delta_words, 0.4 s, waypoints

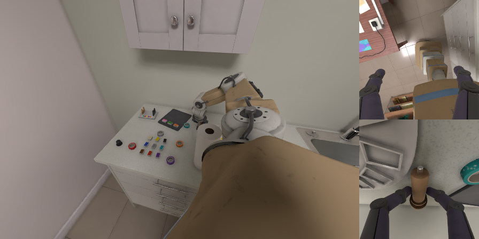R 148 587 705, 16 82 55, -96 0 28, 24, tips 0 -21 146, 0 20 148. L -335 155 -92, 0 100 0, 49 0 87, 126, tips 0 75 146, 0 -74 147. Base. Head -61 38. Camera 611, 0 62 78, 100 0 0

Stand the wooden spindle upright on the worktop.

R right 0 close 18t500518492i500473487 L right 0 B500500500 E501500
